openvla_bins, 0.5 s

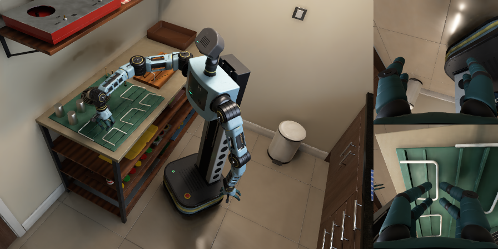R -463 11 1620, 3 74 67, -88 -30 36, 13, tips 19 -14 131, 19 15 131, -19 15 131, -19 -14 131. L 296 485 1918, 16 53 83, -95 -13 27, 112, tips 19 66 131, 19 -66 131, -19 -66 131, -19 66 131. Base. Camera 2128, 10 -69 -72

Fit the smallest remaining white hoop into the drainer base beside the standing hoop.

126 150 148 128 128 128 31 128 128 128 128 128 128 128 128 128 128 128 128 128 128 128 128 128 128 255 128 128 128 128 128 128 128 128 128 128 128 128 128 128 128
